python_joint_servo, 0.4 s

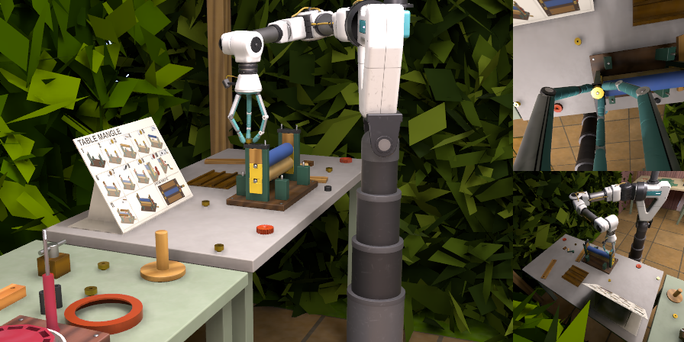R joints 86 75 -95 122 -96 83 19, 363 -282 213, -1 1 -100, -87 -49 0, 22, tips 0 -20 199, 17 4 198, -9 12 198. Torso joints 474. Base. Camera 300 1874 634, 2 -97 -24, -100 -2 -1
arm.servo_j([1.497, 1.306, -1.652, 2.137, -1.667, 1.451, 0.328])
arm.gripper.move(0.022)
arm.move_thumb(0.000, -0.020, 0.199)
arm.move_index(0.017, 0.004, 0.198)
arm.move_middle(-0.009, 0.012, 0.198)
torso.move(0.474)
base.move(0.000, 0.000, 0.000)

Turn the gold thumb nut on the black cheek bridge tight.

arm.servo_j([1.498, 1.305, -1.651, 2.136, -1.669, 1.452, 0.332])
arm.gripper.move(0.034)
arm.move_thumb(0.000, -0.026, 0.199)
arm.move_index(0.021, 0.010, 0.198)
arm.move_middle(-0.020, 0.014, 0.199)
